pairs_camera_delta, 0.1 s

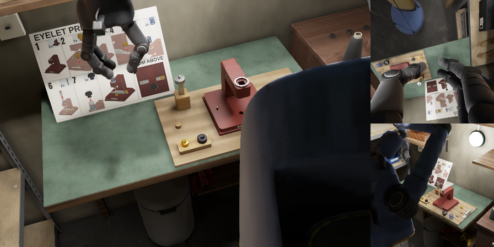R -143 -126 863, 9 69 72, -99 3 10, 27, tips 0 -26 176, 15 23 178, -15 23 178. Base. Camera 932, -9 -69 -72

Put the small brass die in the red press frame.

position x=+1 y=+0 z=-1 grip=-1 thumb thumb_x=+0 thumb_y=+0 thumb_z=+0 index index_x=+0 index_y=+0 index_z=+0 middle middle_x=+0 middle_y=+0 middle_z=+0 | base forward=-6 left=+22 turn_left=-2.1
